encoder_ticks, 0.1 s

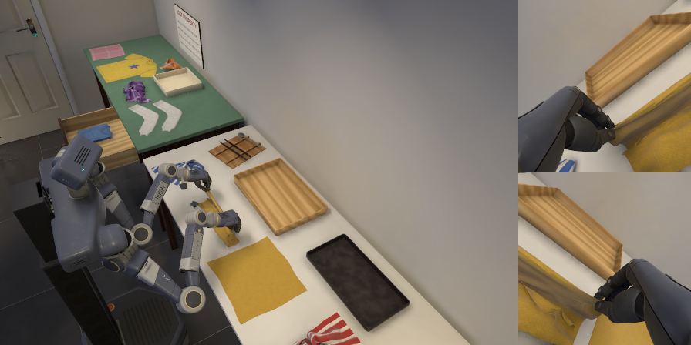R joints 45 58 -73 111 24 -80 47, 548 -147 907, 27 1 -96, 96 5 27, 0, tips 15 41 125, 23 52 126, 4 51 125, -12 47 122, -28 49 109. L joints -61 56 71 111 -30 -74 -36, 548 133 906, 26 -1 -97, -96 5 -26, 0, tips 16 -39 125, 21 -52 126, 5 -47 125, -13 -47 122, -28 -49 109. Torso joints 486. Base. Camera 112 -1120 2159, 38 65 -66, 87 -50 0
2558,2711,1214,3314,2317,1142,2587,0,15,41,125,23,52,126,4,51,125,-12,47,122,-28,49,109,1352,2685,2855,3308,1709,1201,1637,0,16,-39,125,21,-52,126,5,-47,125,-13,-47,122,-28,-49,109,486,0,0,2048

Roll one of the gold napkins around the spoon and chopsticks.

2601,2669,1174,3374,2262,1145,2598,0,20,78,105,18,30,115,5,41,120,-12,47,122,-28,50,109,1288,2642,2902,3370,1754,1224,1633,0,20,-76,105,19,-29,115,5,-39,120,-13,-46,122,-28,-49,109,487,0,0,2048
